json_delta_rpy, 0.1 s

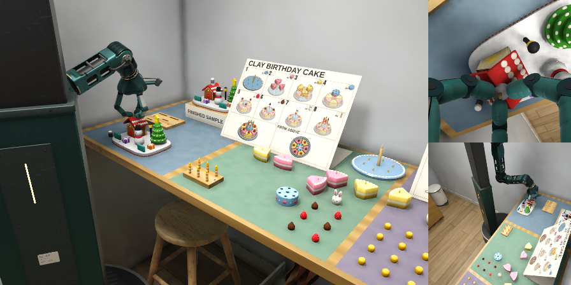R 260 -269 83, 3 0 -100, -87 49 -2, 15, tips 0 -15 136, 15 9 136, -12 7 135. Base. Camera -928 -189 498, 87 -27 -41, -30 -95 0

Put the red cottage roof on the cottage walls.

{"arm": {"position": {"x": -0.3, "y": -0.7, "z": -4.4}, "grip": 0.00}}
